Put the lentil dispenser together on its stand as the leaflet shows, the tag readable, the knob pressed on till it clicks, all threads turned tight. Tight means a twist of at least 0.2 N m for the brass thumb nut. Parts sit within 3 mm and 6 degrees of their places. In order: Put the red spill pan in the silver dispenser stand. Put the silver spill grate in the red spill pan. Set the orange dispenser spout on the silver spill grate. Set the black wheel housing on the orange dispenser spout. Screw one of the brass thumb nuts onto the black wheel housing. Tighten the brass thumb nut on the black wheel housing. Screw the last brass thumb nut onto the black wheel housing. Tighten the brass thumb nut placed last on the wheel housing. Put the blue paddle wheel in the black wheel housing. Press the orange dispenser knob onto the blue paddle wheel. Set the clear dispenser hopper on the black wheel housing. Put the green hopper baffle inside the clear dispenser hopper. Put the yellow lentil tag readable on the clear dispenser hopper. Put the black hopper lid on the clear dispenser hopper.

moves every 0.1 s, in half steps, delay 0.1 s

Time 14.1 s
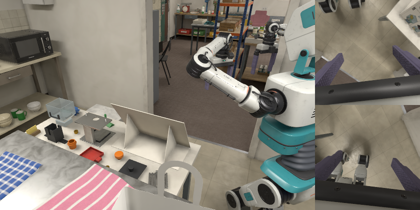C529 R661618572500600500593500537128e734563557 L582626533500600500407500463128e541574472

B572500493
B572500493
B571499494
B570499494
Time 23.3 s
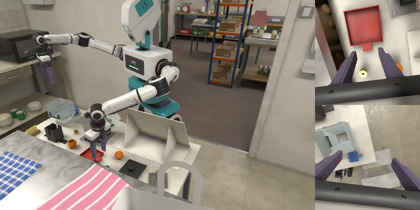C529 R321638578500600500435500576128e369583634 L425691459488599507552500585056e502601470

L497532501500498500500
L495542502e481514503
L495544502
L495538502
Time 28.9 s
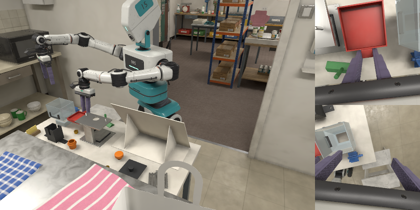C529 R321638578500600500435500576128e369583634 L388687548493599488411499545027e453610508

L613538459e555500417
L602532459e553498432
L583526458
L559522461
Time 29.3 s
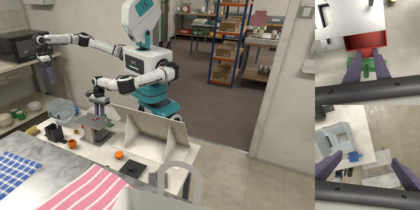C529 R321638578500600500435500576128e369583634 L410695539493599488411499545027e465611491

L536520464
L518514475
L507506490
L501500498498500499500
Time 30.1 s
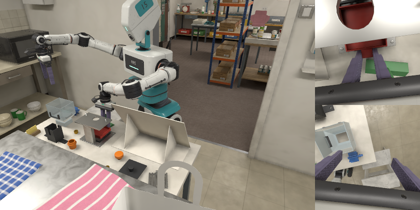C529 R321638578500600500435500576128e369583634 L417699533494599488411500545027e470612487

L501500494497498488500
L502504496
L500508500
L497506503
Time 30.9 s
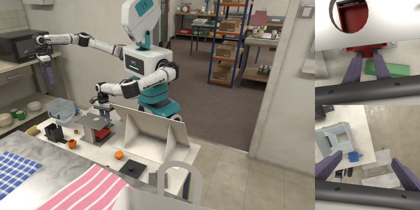C529 R321638578500600500435500576128e369583634 L417701532499599487410505544027e468613489

L501508498503500508500
L499506493
L496502489
L496502489
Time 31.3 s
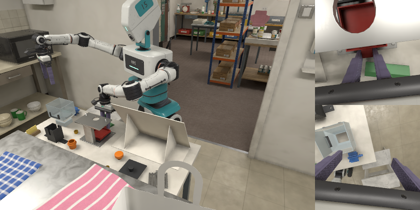C529 R321638578500600500435500576128e369583634 L416702531494599489410500544027e470614487

L496502489
hold
hold
hold
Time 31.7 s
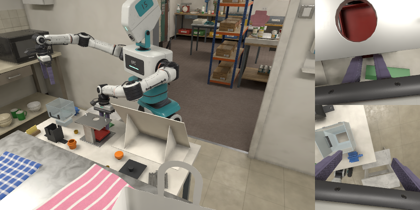C529 R321638578500600500435500576128e369583634 L416702530494599488410500544027e470614486

L500502500501500498518
hold
hold
hold
hold
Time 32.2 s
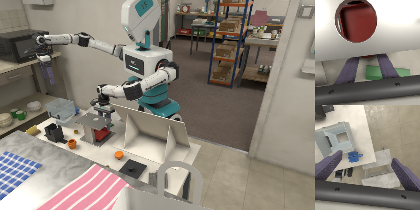C529 R321638578500600500435500576128e369583634 L416702530495599488410500544045e470614487

hold
L503492503
L508480512
L512464523
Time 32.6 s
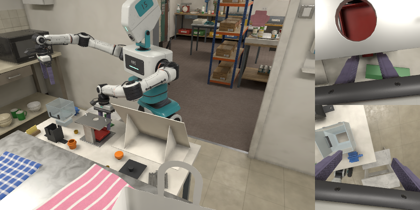C529 R321638578500600500435500576128e369583634 L417700531495599489410500544045e470613486

L516450533
L519442540
L519442540
L517450534
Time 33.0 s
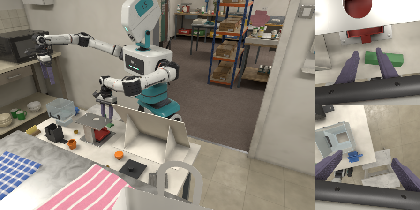C529 R321638578500600500435500576128e369583634 L420688539494599489410500544045e469607488

L512462527
L508476517
hold
hold
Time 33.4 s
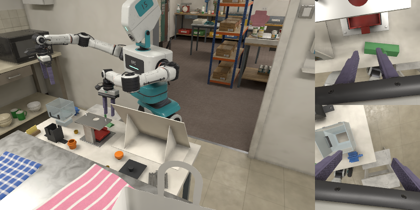C529 R321638578500600500435500576128e369583634 L422682543494599489410500544045e468604489

hold
L509484491500500500505
L521464479
L535440461502496501500
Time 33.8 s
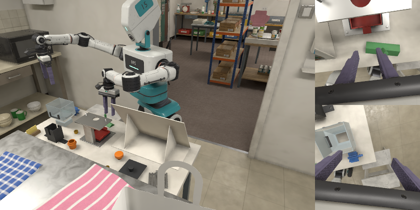C529 R321638578500600500435500576128e369583634 L424679541494599489410500544045e470602487

L551424446501494498500e568456456
L558412436501492498500e583448457
L559408432500488500500
L560406431501486498500
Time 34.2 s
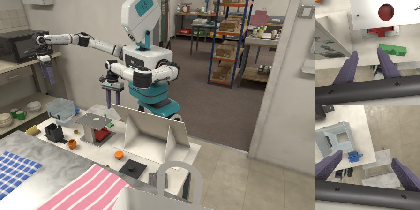C529 R321638578500600500435500576128e369583634 L436660527494599489408499538050e488592477

L556406429501486498500
L554406425501486498500
L552410418502486496500
L548420408502484496500e588478494
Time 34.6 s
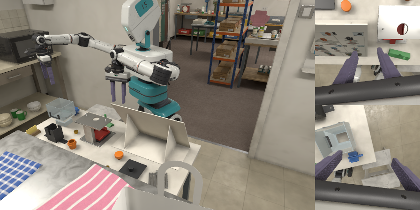C529 R321638578500600500435500576128e369583634 L449638508496599490404499527050e509586472

L544436397501484498500e588480500
L542464387501484498500e580500499
L540494382501484498500
L544520379499484497500
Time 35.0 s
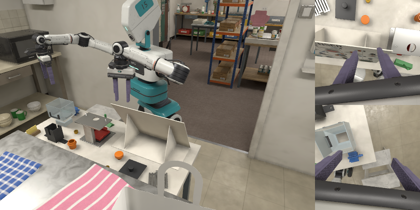C529 R321638578500600500435500576128e369583634 L457631487497600492401499517050e527587471

L548538384498486499500
L552552390498486499500
L556562396498486499500
L556572405498488499500
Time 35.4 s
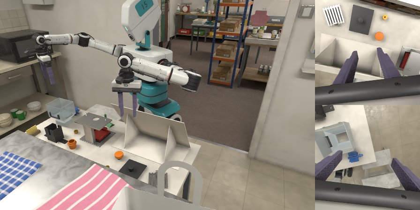C529 R321638578500600500435500576128e369583634 L468642463499600492400499506050e541596471

L559582413498490499500
L561592424498492499500
L563598434
L568600447
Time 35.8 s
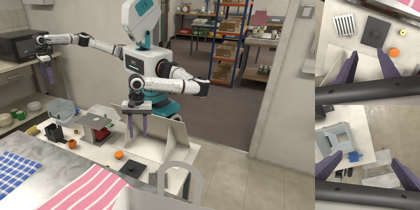C529 R321638578500600500435500576128e369583634 L481661446500600492400500501050e552604474

L573600461
L572596476
L569586488
L553566495
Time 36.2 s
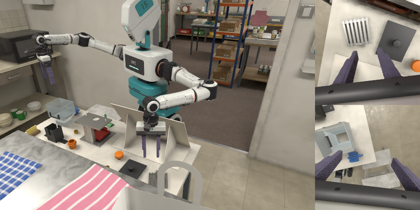C529 R321638578500600500435500576128e369583634 L497682440500600491400500501050e563609480

L534544502
L516520503
hold
L500500500
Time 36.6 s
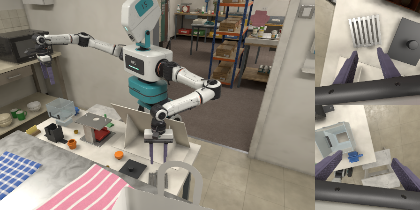C529 R321638578500600500435500576128e369583634 L502688440500600491400500501050e567610482

hold
L500502500
L499516497
L498534495
L498544495
L498544495500498500500
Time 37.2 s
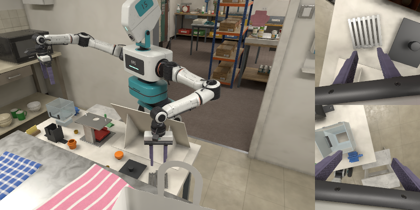C529 R321638578500600500435500576128e369583634 L501693439500600491400500501050e565611481

L502536496
L501528498500500500500
hold
L500504500
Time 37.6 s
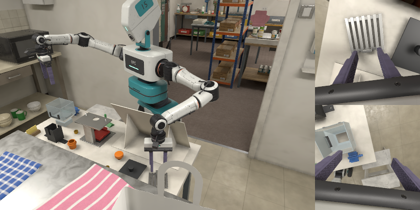C529 R321638578500600500435500576128e369583634 L501700438500600492400500500050e563611480

L500500500
L500500500500500500460
L500500500500500500460
L500500500500500500460
L500500500500500500460
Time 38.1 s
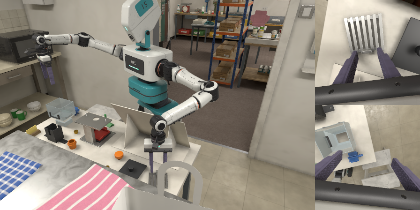C529 R321638578500600500435500576128e369583634 L501700438500600491400500500031e563611480

L500500500500500500476
hold
L500492500
L500476500
L500466500
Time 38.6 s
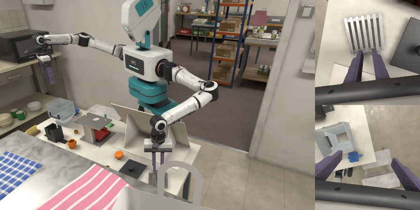C529 R321638578500600500435500576128e369583634 L501699438500600492400500500023e564611481

L500464500
L498474499
L500488500
L500498500
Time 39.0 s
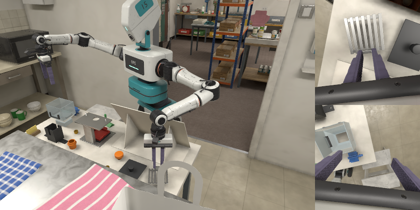C529 R321638578500600500435500576128e369583634 L501693438500600491400500500023e565610481

hold
hold
L490482502
L476460504
L457434511500504500500
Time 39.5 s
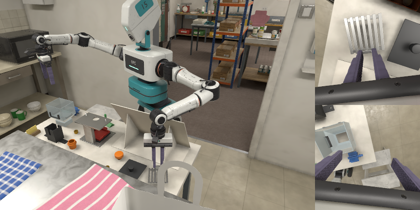C529 R321638578500600500435500576128e369583634 L500690439500600492400500500023e564610481

L443414518500506500500
Re500500500 L436398524500508500500e463478479
L438392531500512500500
L442390540500512500500
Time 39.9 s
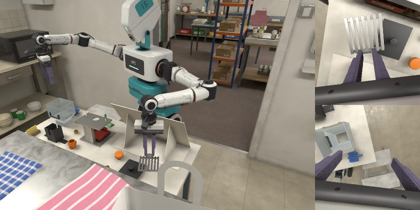C529 R321638578500600500435500576128e369583634 L487670443499600491400500505023e557606476

L449394549501512498500
L451398559500514500500
L453402571500516500500
L454412582500516500500e457460489
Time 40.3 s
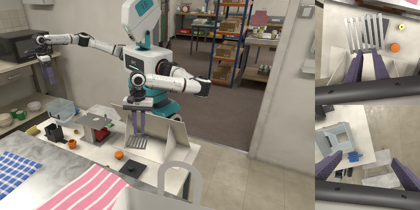C529 R321638578500600500435500576128e369583634 L475644457499600491401500517023e547600473

L454422591500516500500e451456491
L453436599500516500500e444458492
L448448606500516500500e441444500
L445460611500514500500e437440504
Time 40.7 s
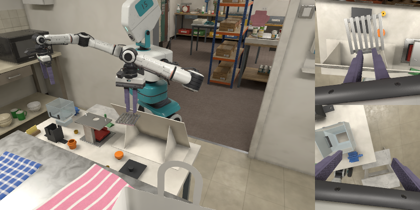C529 R321638578500600500435500576128e369583634 L466631476498599490404501527023e535589472

L445468616502514501500e433436511
L445480618502514501500e428434518
L443490617502514501500e419442523
L442502619502512501500e411454526
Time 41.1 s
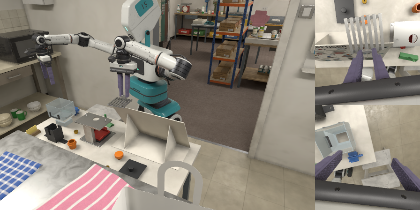C529 R321638578500600500435500576128e369583634 L455624501497599489407501538023e519575476

L442514619502510501500e407462530
L445534616504506502500
L449554608504504502500
L456578592
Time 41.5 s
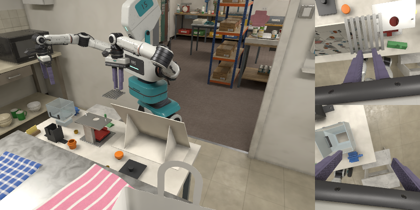C529 R321638578500600500435500576128e369583634 L443629526497599490410502544023e497569483

L465598577e415528523
L475612561e425542514
L482622545
L489628530
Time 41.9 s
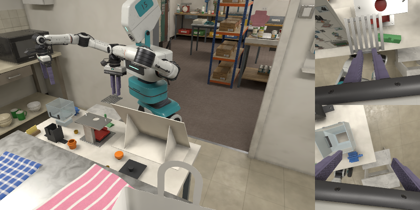C529 R321638578500600500435500576128e369583634 L437651542497599490410502544023e480576488

L493628516
L486614498
L472596479
L449578457
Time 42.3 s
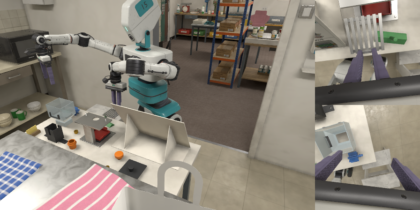C529 R321638578500600500435500576128e369583634 L434677544497600491410501544023e473589488

L431564440
L430546437
L438532448
L451522458
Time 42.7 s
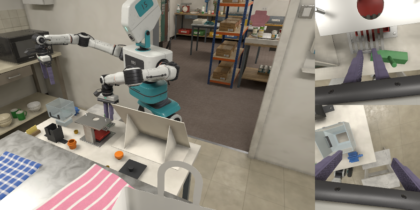C529 R321638578500600500435500576128e369583634 L420689532497600491410501544023e471597487

L466514469e494506504
L481506483
hold
hold
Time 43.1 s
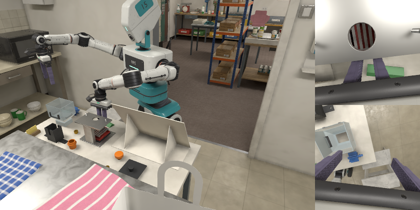C529 R321638578500600500435500576128e369583634 L414692526496600491410501544023e470598487

L500500500
L498500499499500502500
L499504497497500507500
L499506497496500514500
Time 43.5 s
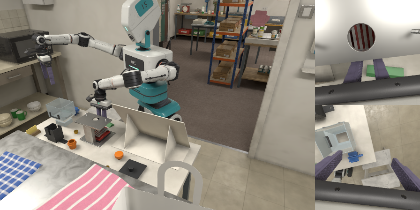C529 R321638578500600500435500576128e369583634 L413692526495599490410500544023e471598487

L499506497497500516500
L499506497498500514500
L498508499498500510500
L500508500
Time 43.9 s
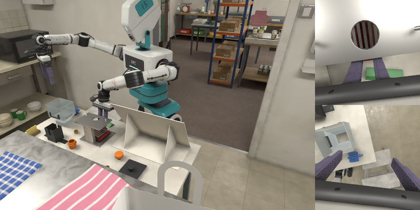C529 R321638578500600500435500576128e369583634 L413694526484598488411491544023e473598485

L507506503
L511504505501500498500
L507504503501500492500
L502506501505500485500
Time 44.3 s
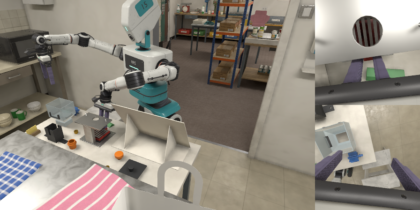C529 R321638578500600500435500576128e369583634 L415695526486598488411492544023e473599485

L496508498506500483500
L495508498505500485500
L495508498
L494508495
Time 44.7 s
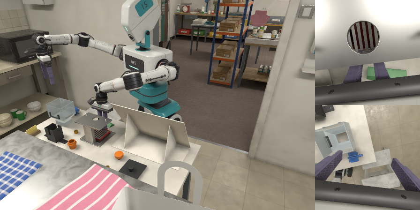C529 R321638578500600500435500576128e369583634 L414697526496600492410500544023e470602487

L496506498
hold
L502502501
hold
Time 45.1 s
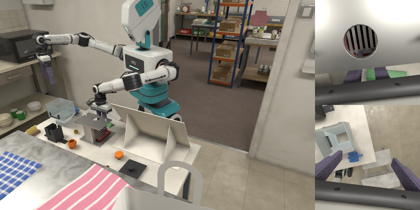C529 R321638578500600500435500576128e369583634 L414698526496600492410500544023e470602487

hold
L500502500503500499517
hold
L500502500500500500500
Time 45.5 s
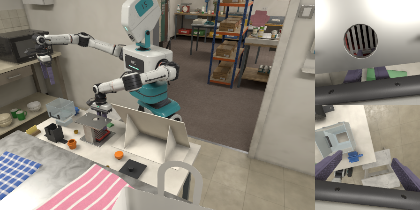C529 R321638578500600500435500576128e369583634 L414698526496600492410500544025e470602487

hold
L502490505
L505476513
L510460522
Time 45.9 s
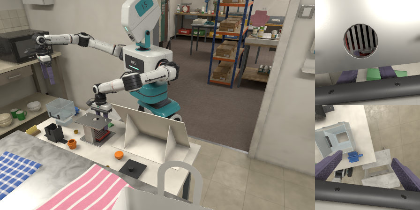C529 R321638578500600500435500576128e369583634 L414697527496600492410500544040e470601487

L515444529
L515442529
L512456523e501468507
L509474515
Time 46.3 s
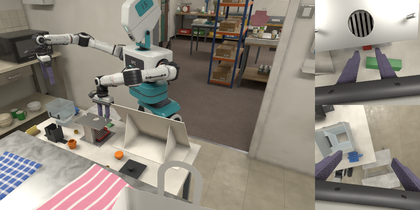C529 R321638578500600500435500576128e369583634 L417686532496600492410500544040e471594488

hold
L499498502
hold
hold
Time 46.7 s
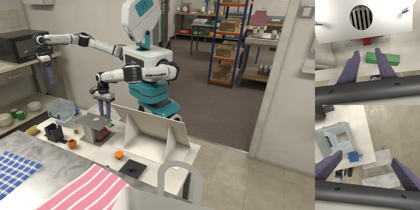C529 R321638578500600500435500576128e369583634 L418683534496600492410500544040e471593489

L500480500500500500530
L499456497
L493430486
L484414473502494501500
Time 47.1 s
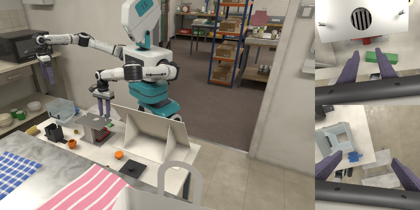C529 R321638578500600500435500576128e369583634 L417677533496600492410500544063e473588488

L469412453505478504500
L455422435507458508500
L443448422509442509500
L437474412513434510500
